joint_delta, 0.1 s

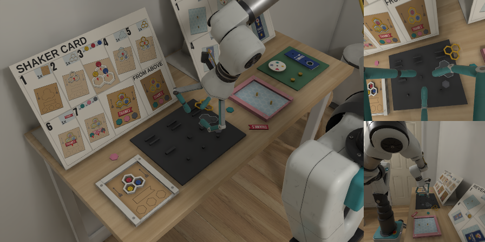R joints 134 35 -126 127 -95 52 40, 473 -52 62, 37 15 -92, -57 -74 -35, 42, tips 0 -27 167, 24 14 167, -24 14 167. Torso joints 270. Camera -87 468 808, 54 -46 -71, -65 -76 0

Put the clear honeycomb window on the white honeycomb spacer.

R456525512408654573332499i500500500m501500500
